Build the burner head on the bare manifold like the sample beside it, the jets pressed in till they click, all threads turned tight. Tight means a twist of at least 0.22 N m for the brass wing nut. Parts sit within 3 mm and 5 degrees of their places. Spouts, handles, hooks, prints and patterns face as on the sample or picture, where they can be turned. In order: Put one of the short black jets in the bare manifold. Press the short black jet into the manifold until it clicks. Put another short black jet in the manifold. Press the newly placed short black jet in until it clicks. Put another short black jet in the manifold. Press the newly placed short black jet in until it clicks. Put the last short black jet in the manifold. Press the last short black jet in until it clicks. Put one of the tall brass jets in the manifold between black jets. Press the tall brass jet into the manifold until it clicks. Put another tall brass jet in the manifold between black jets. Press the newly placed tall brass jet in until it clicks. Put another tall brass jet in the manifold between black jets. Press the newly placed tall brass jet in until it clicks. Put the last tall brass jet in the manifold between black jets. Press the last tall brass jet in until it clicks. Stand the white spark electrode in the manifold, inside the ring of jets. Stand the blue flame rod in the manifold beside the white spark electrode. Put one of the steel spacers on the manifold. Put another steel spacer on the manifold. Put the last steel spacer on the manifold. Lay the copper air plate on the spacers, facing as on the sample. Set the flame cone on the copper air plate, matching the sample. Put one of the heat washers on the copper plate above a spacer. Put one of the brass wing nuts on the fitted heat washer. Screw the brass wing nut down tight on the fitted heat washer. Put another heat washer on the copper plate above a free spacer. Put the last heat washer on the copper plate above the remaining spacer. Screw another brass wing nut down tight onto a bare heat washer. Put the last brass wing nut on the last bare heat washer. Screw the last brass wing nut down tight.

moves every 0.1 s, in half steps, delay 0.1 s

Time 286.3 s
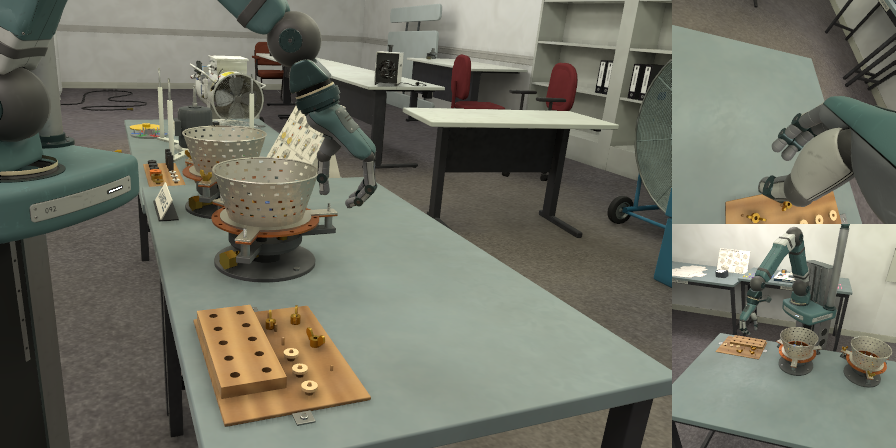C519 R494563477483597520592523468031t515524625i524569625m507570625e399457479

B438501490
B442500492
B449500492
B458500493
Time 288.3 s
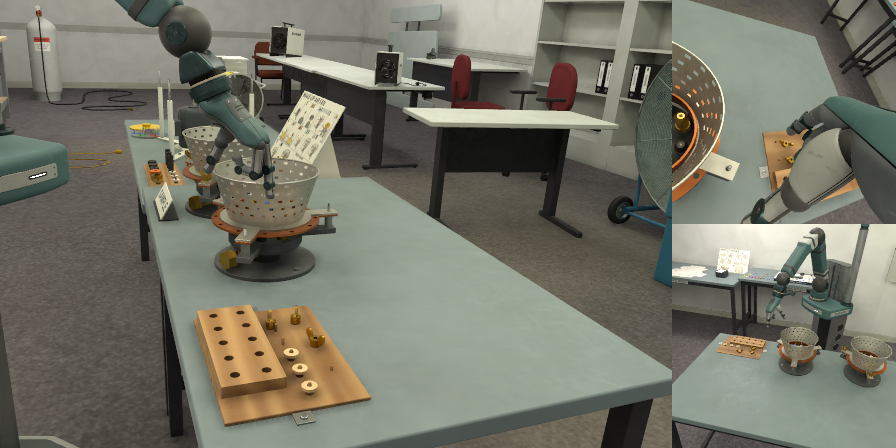C519 R460563486484597520591523464071t515488623i516605624m506543578e368457491

hold
Rt500502501i499496501
R504508489499500498500t500511502i499482502
R512518476498502497500t500512501
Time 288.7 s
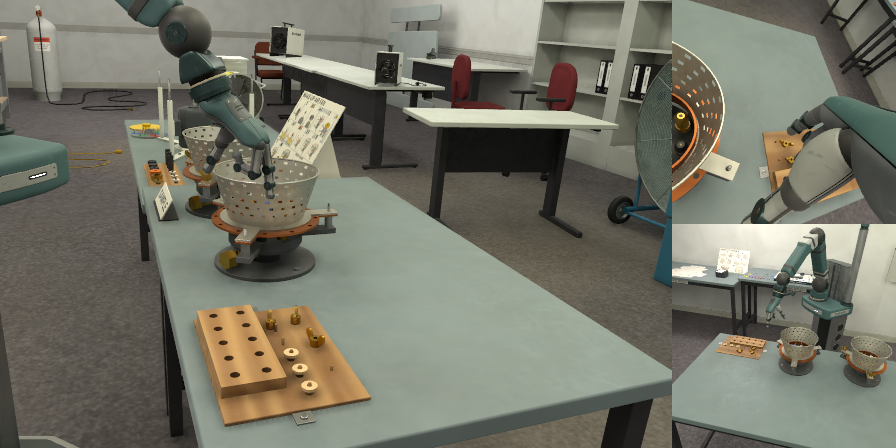C519 R460563486484597520591522464069t515489623i515603624m506543575e368457491

R520530460496502495500t500513500i500487500
R527542445495502494500t500508500i500490500
R531550435494502492500i500489500
R533552431491500492500t500503498i500488500
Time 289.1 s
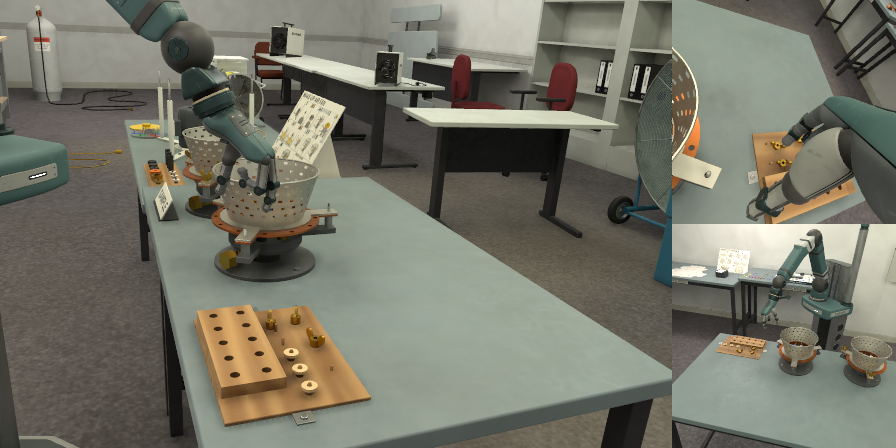C519 R465570476488598518591518462044t515504625i515583625m506543575e376461487

R534552428491500492500t500509500i500488500
R534552428491502492500t500511500i500489500
R532552429491500492500t500511500i500494500
R532552429490500490500t500510500i500496500
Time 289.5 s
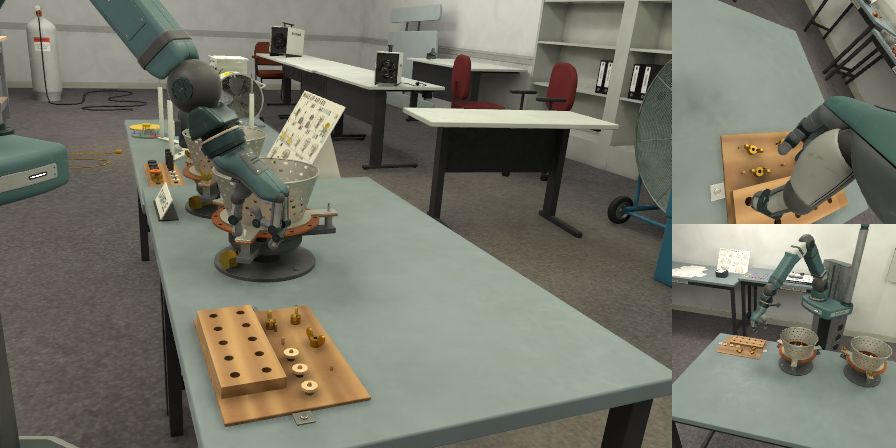C519 R473581462493599512591511461028t515513625i515569626m506543574e386469480

R532552429490500490500t500510500
R533552431490500493500t500504500i500497500
R533552431490500493500t501515497i503483495m500500498
R531550435490500493500t500505500i500500499m500501500
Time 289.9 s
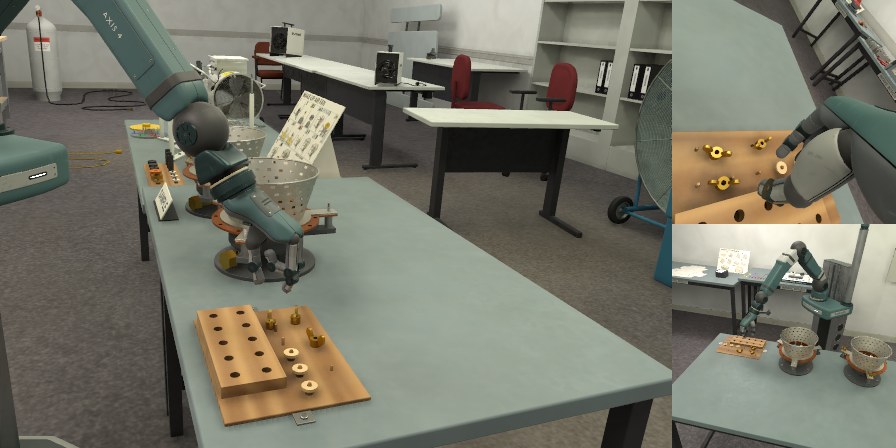C519 R480593447499600505592503461017t515523625i515565626m506543574e395479473

R524540445491498494500t499501500
R519530459492498496500t499498501i498509502m500500501
R511516474
hold
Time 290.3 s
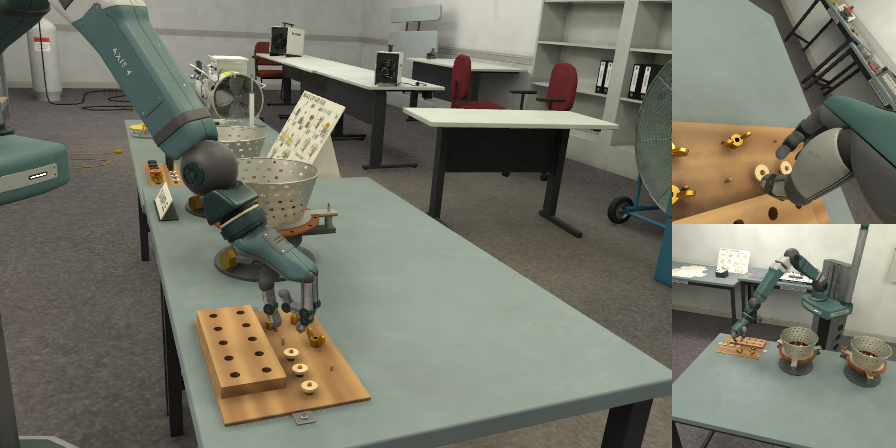C519 R486601436502600499592498461013t515527624i515566625m506544574e399487468

R499500498
hold
hold
hold
R500518503
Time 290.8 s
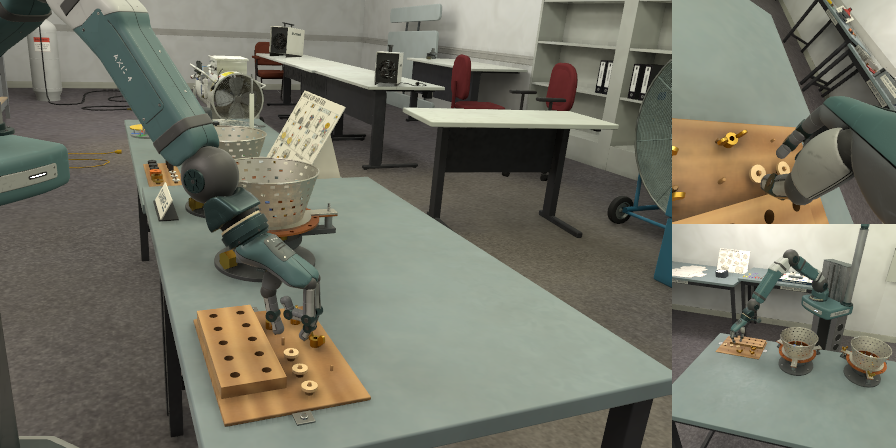C519 R486601436502600499592497461013t515527624i515566625m506544575e399487468

R500536503
R501544502
R501534502
R500518500
